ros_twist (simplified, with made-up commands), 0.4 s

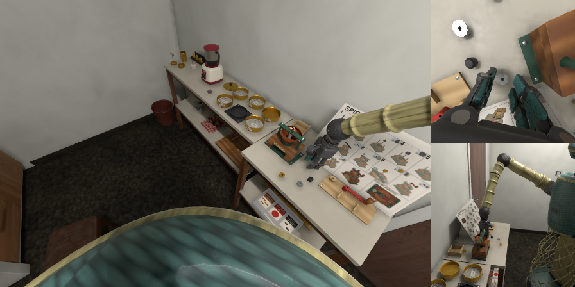R 734 -202 47, 0 0 -100, 93 37 0, 37. Camera 119 33 729, 58 28 -77, 44 -90 0

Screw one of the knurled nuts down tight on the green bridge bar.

twist: {linear: {x: -0.002, y: 0.002, z: -0.055}, angular: {x: 0.00, y: 0.00, z: 0.00}}
gripper: {position: 0.037}
